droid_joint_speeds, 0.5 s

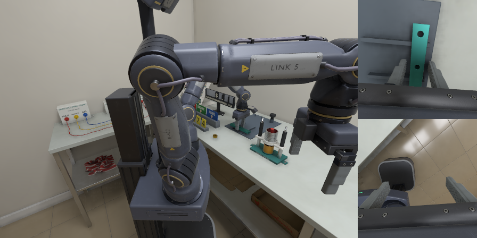R joints 18 -2 17 92 -20 89 0, 365 -316 314, 0 0 -100, 0 -100 0, 110. L joints 24 28 0 104 -27 43 -59, 418 380 33, 0 0 -100, -82 -58 0, 42. Torso joints 523. Base. Camera 110 -622 588, -8 90 -43, 100 6 -6

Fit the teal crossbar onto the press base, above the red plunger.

[0.00, 0.00, 0.00, 0.00, 0.00, 0.00, 0.00, 0.00, 0.00, 0.03, -0.01, 0.00, -0.01, -0.02, 0.01, 0.82, 0.000, 0.000, 0.000, 0.000]
